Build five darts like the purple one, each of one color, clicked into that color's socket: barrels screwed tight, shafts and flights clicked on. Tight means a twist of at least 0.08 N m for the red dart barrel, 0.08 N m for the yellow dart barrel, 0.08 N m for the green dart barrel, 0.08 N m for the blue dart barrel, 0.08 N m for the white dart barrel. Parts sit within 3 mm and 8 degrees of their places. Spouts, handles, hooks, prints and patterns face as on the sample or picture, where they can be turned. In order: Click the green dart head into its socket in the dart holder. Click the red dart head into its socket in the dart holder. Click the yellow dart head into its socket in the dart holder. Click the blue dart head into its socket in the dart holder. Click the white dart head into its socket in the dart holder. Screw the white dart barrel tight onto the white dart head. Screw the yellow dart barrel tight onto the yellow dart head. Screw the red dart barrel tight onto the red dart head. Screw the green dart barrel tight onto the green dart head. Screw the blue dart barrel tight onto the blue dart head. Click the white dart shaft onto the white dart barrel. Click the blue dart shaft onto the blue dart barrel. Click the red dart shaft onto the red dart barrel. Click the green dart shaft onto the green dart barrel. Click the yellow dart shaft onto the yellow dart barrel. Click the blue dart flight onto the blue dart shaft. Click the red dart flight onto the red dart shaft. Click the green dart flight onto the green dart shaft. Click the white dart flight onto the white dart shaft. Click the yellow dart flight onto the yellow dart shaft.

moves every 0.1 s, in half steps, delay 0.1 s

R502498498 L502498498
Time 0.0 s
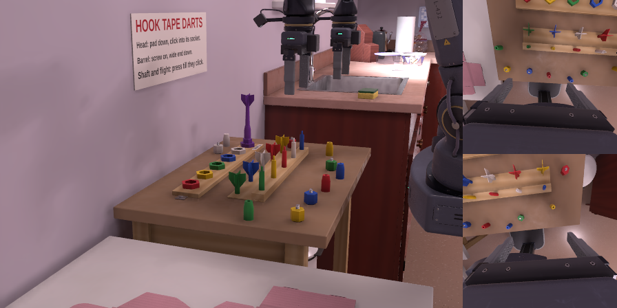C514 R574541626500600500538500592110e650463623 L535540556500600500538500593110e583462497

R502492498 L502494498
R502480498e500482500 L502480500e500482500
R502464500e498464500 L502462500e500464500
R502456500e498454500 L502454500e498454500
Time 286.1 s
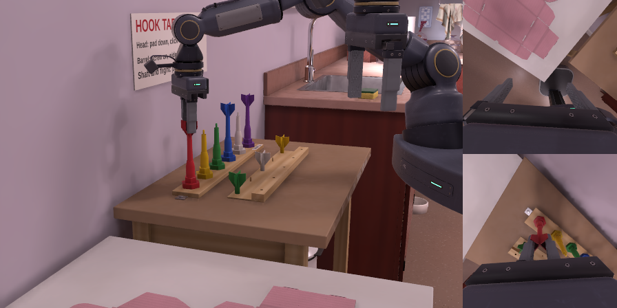C514 R473565563499600500459500591021e548488578 L549530453500600500483500598110e625452459

R502498502
R502494502
hold
R504492501
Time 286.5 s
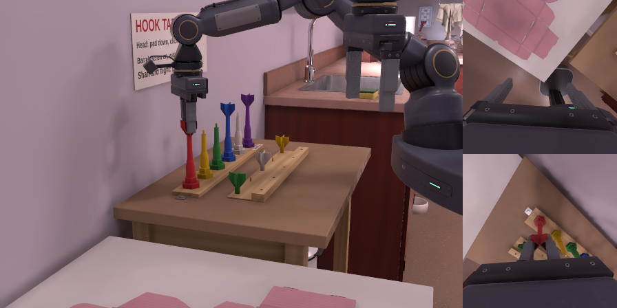C514 R473565563500600500459500591021e548488578 L549530453500600500483500598110e625453459

hold
R502492502500500500517
hold
hold
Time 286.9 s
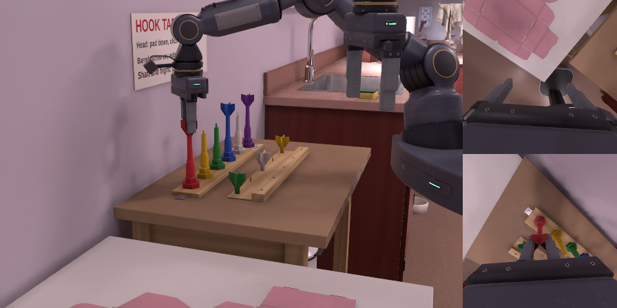C514 R473565563500600500459500591021e548488578 L549530453500600500483500598110e626452459

hold
hold
hold
R502498502
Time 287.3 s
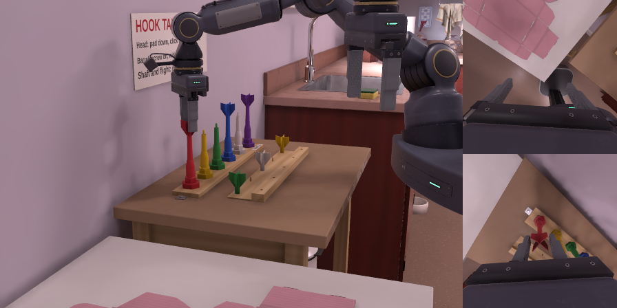C514 R473564563500600500459500591038e548488578 L549530453500600500483500599110e625452459

R504482501
R504462501
R512446498
R525446494e521468493
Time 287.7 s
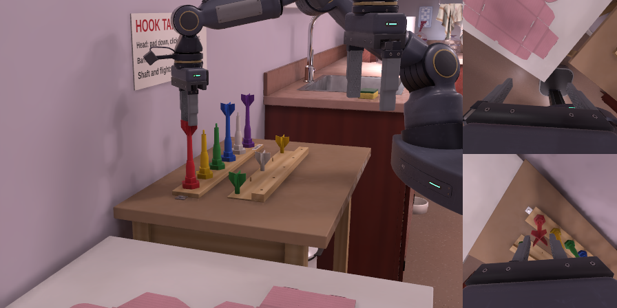C514 R473558563500600500459500591038e549486578 L549530453500600500483500598110e625452459

R555470487
R584504480
R601540475
R603566475
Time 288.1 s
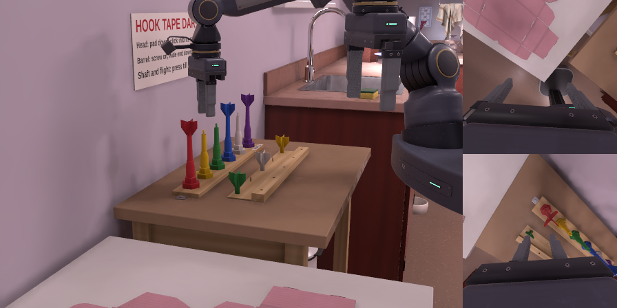C514 R486555559500600500459500591038e558475578 L549530453500600500483500598110e625452459

R580584483
R551592490
R526594496
R510586500
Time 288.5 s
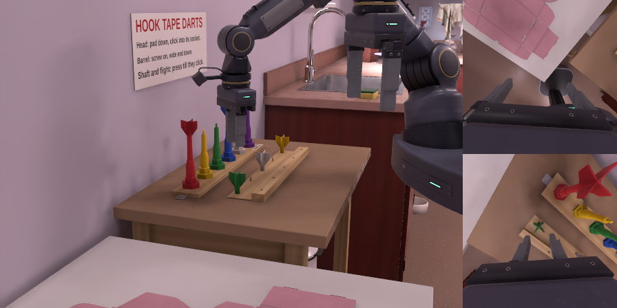C514 R501576556500600500459500591038e561471577 L549530453500600500483500598110e625452459

R502562502
R502538502
R502516500
hold
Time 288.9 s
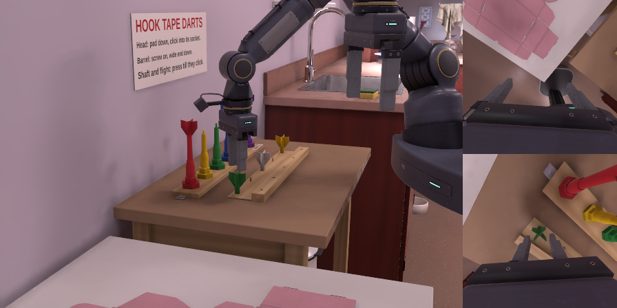C514 R501585556500600500459500591038e558475575 L549530453500600500483500598110e625452459

hold
hold
R500516502
R500532502
R502538502
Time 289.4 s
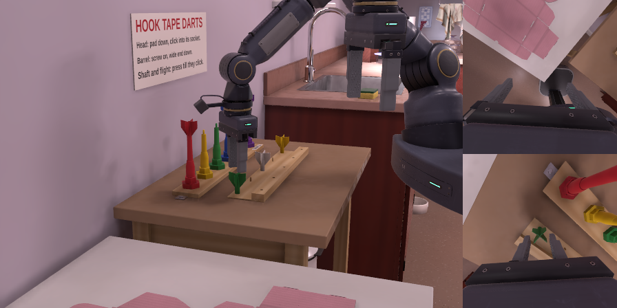C514 R501587556500600500459500591038e557476575 L549530453500600500483500598110e625452459

R502532500500500500462
R502522502
R502510502
hold
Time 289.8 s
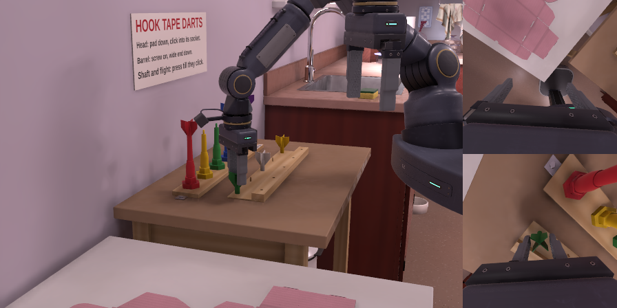C514 R501594556500600500459500591038e554480574 L549530453500600500483500598110e625452459

R502498500
hold
hold
hold
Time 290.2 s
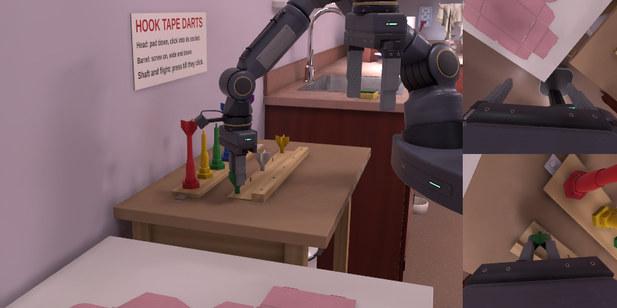C514 R501594555500600500459500591021e554480574 L549530453500600500483500598110e625452459

hold
R502492502
R502484502
R502468502
R501454504
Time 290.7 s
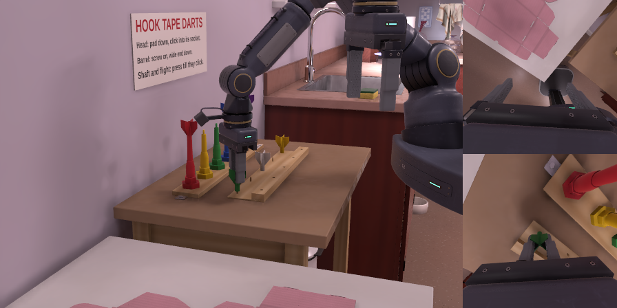C514 R501592556500600500459500591021e555480574 L549530453500600500483500598110e625452459

R495438521
R489426544
R480422578
R473418606
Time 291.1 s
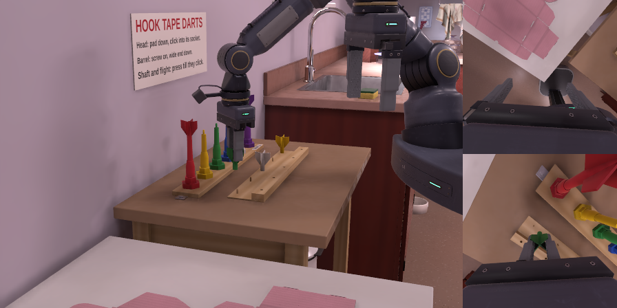C514 R499576565500600500459500591021e560472582 L549530453500600500483500598110e625452459

R469420619
R467424621
R471434618
R473446610
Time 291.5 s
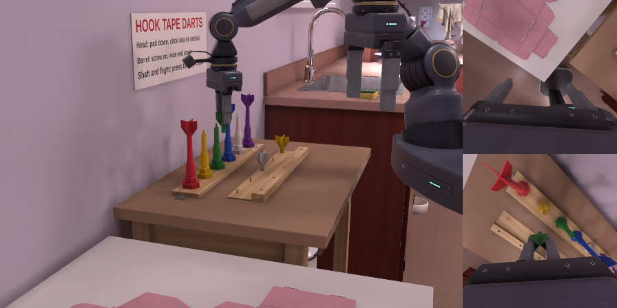C514 R492561590500600500459500591021e563470594 L549530453500600500483500598110e625452459

R479462582
R486478553
R496490523
hold
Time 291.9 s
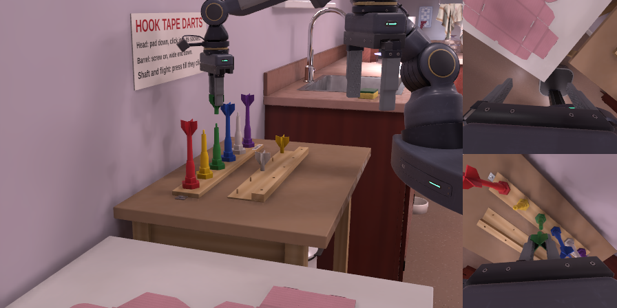C514 R488555603500600500459500591021e563471599 L549530453500600500483500598110e625452459

hold
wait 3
R502500498
hold
hold
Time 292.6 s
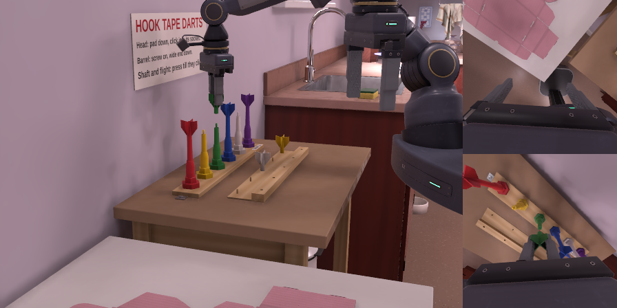C514 R488555602500600500459500591021e563471599 L549530453500600500483500598110e625452459

hold
R502512502
R502526502
R502530500
R502524500
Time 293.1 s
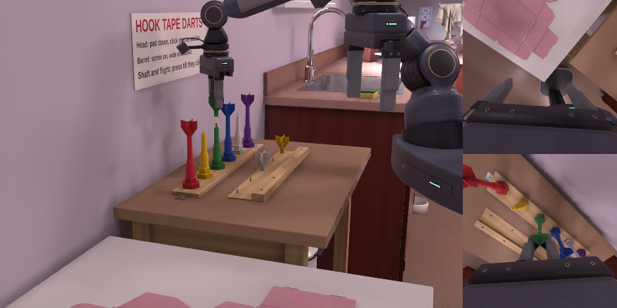C514 R488559603500600500459500591021e561472599 L549530453500600500483500598110e625452459

R502522500
R504520499
R502512500
hold
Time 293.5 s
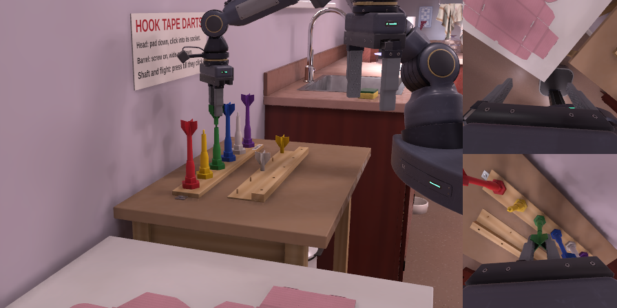C514 R488563602500600500459500591021e561473599 L549530453500600500483500598110e625452459

hold
hold
R504520501
R504528501
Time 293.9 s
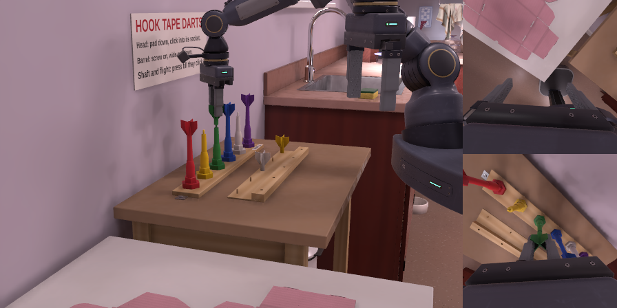C514 R488563602500600500459500591021e560474599 L549530453500600500483500598110e625452459

R502534500
R502540500
R504540501
hold
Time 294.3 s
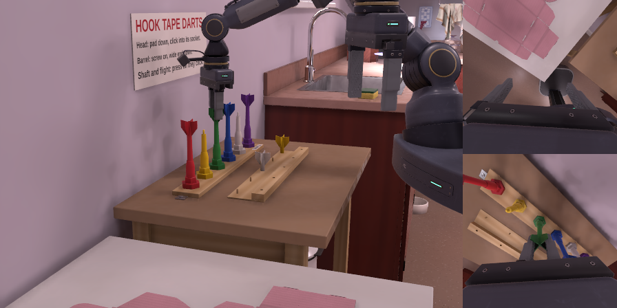C514 R488565602499600501459499591021e559474599 L549530453500600500483500599110e625452459

hold
R502514502
R502498502
R502494500
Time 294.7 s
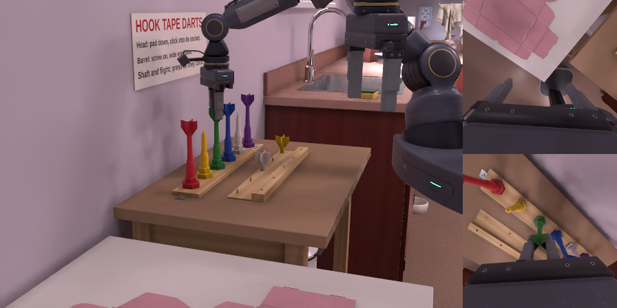C514 R488565602500600500459500591021e560474599 L549530453500600500483500598110e625452459

hold
R504494499
hold
R502494500500500500517
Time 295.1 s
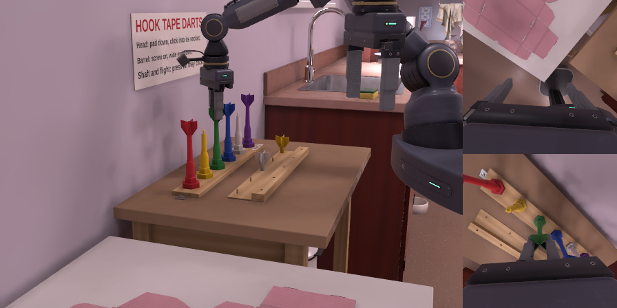C514 R488565602500600500459500591021e560474599 L549530453500600500483500598110e625452459

hold
hold
hold
hold
hold
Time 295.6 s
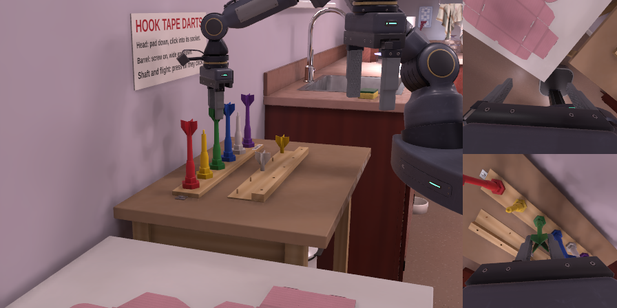C514 R488564602500600500459500591038e560474599 L549530453500600500483500598110e625452459

R502496500
R502480502
R504460501
R514446500
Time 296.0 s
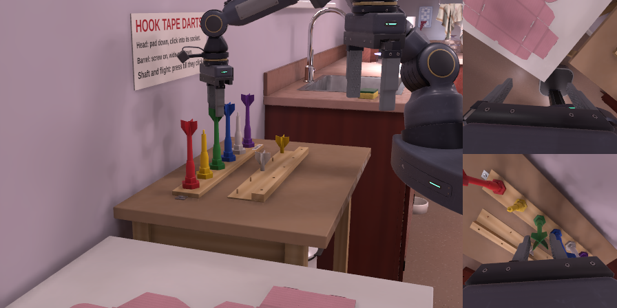C514 R488561603500600500459500591038e561473599 L549530453500600500483500598110e625452459

R528444499
R559472499
R589506500
R609542500e562458510
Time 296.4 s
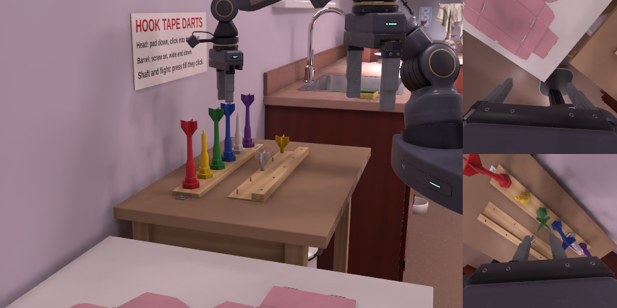C514 R500554602500600500459500591038e572464601 L549530453500600500483500598110e625452459

R611568500
R589586498
R557592499
R527590502
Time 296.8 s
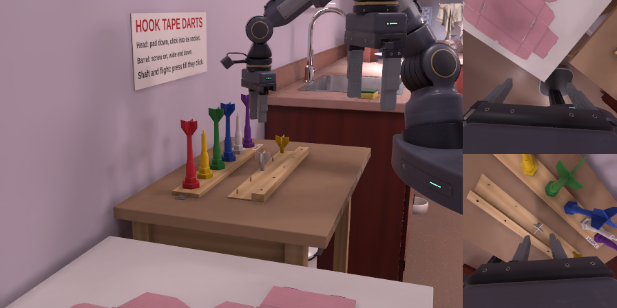C514 R518571602500600500459500591038e577461602 L549530453500600500483500598110e625452459

R510584500
R504560499
R504538499
R502516500
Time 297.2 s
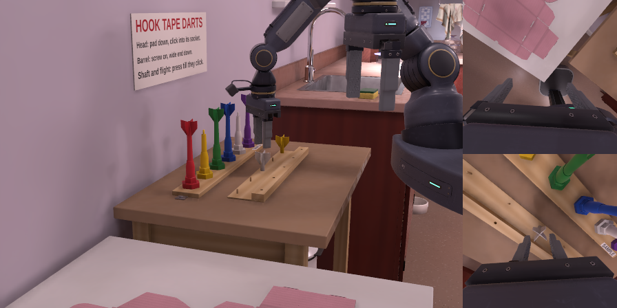C514 R519585602500600500459500591038e569466602 L549530453500600500483500598110e625452459

hold
hold
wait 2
R502516500
R502532500
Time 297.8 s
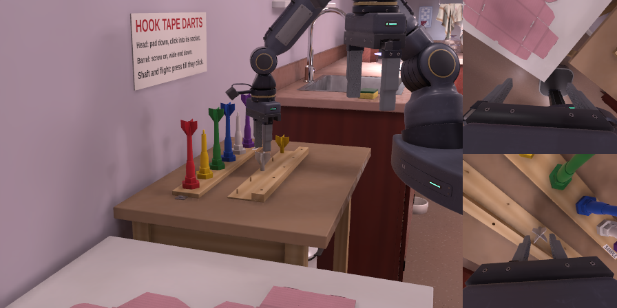C514 R519587602500600500459500591038e568467602 L549530453500600500483500598110e625452459

R502540500
R500534500498500500462
R502522502
R502508502
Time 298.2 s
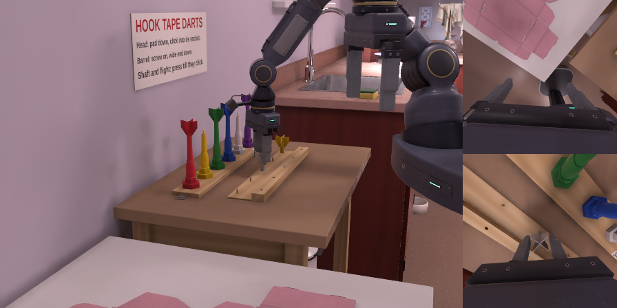C514 R519594602500600500459501591038e564471602 L549530453500600500483500598110e625452459

R502502500
hold
hold
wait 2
R502490500
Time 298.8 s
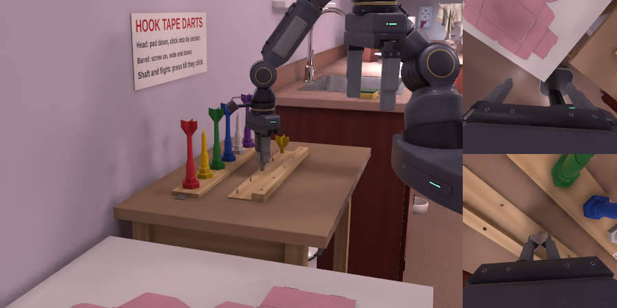C514 R519594602500600500459500591021e563471602 L549530453500600500483500598110e625452459

R502476500
R502452500
R502432502
R496418515
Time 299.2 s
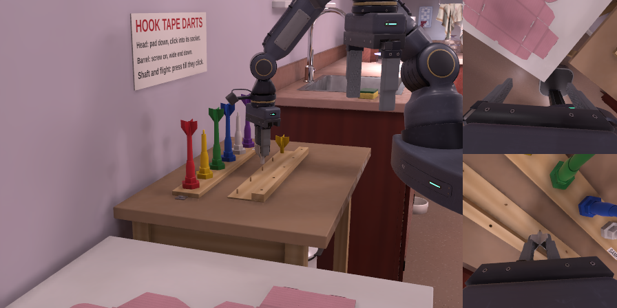C514 R519587602500600499459501591021e567468602 L549530453500600500483500598110e625452459

R489412532
R479410558
R467408584
R460416604
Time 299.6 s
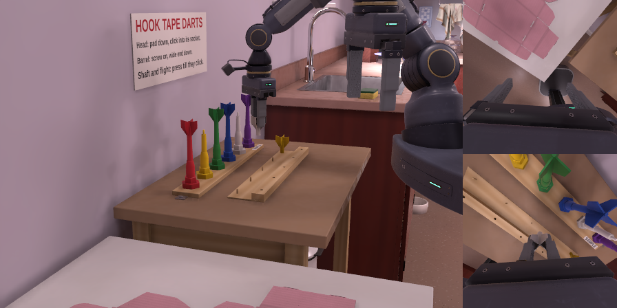C514 R514566614500600499459501591021e578462607 L549530453500600500483500598110e625452459

R461432608
R461452608
R465474595502500502500
R475490571
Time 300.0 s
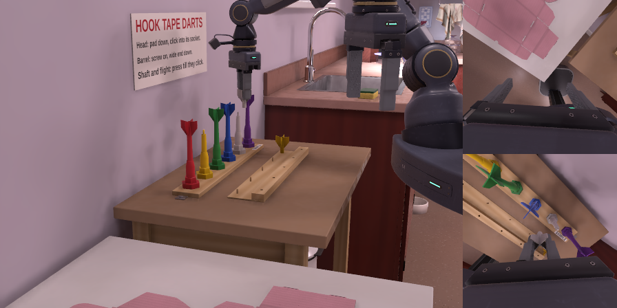C514 R507556634500600499459501591021e576465612 L549530453500600500483500598110e625452459

R485496545
R493498521
hold
hold
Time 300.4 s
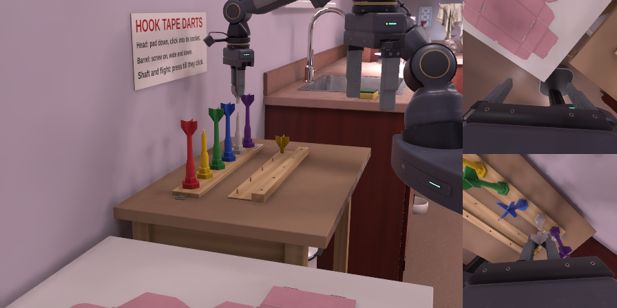C514 R503555642500600500459500591021e572469615 L549530453500600500483500598110e625452459

hold
R502514500
R502528500
R502530500
R502524500
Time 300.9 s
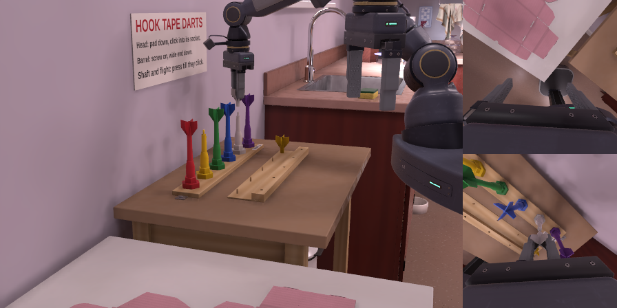C514 R503558642500600500459500591021e571470615 L549530453500600500483500598110e625452459

R502522500
R502520500
R502512500
hold
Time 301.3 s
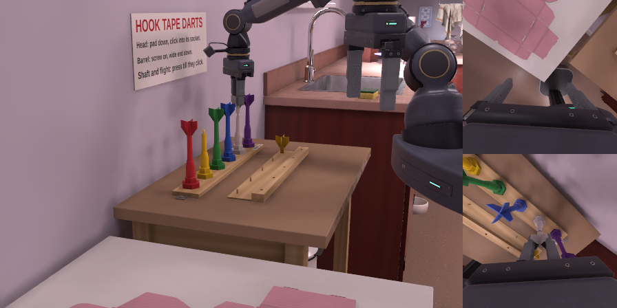C514 R503563642500600500459500591021e569471615 L549530453500600500483500598110e625452459

R502508500
hold
R502508500
R502516500
R502526500
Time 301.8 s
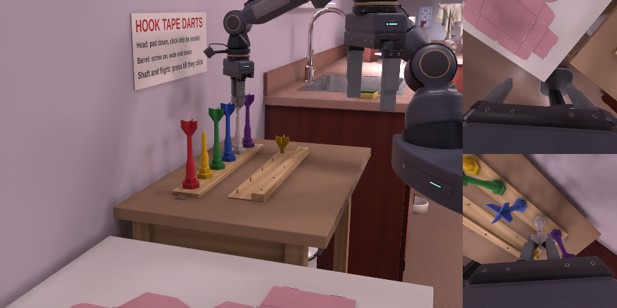C514 R503563642500600500459500591021e569471615 L549530453500600500483500598110e625452459

R502534500
R502540500
R502540500
hold
